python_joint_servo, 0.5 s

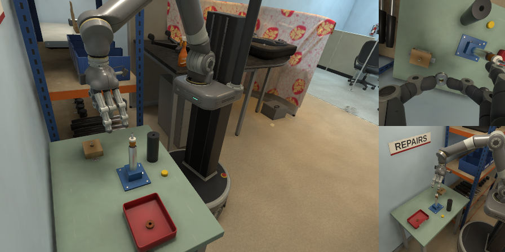R joints -4 24 2 97 -20 68 -102, 608 56 229, 1 0 -100, 0 100 0, 17, tips 0 -22 158, 30 95 176, 0 18 160, -30 95 176. Torso joints 694. Camera 905 732 639, -64 -56 -53, -71 69 12
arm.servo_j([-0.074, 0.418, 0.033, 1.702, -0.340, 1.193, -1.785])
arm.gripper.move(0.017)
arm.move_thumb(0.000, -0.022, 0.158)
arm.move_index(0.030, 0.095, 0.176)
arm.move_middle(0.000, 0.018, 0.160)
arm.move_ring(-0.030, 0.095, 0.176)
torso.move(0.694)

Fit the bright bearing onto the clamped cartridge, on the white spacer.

arm.servo_j([-0.228, 0.399, 0.084, 1.693, -0.374, 1.234, -1.587])
arm.gripper.move(0.002)
arm.move_thumb(0.000, -0.014, 0.154)
arm.move_index(0.030, 0.094, 0.176)
arm.move_middle(0.000, 0.005, 0.153)
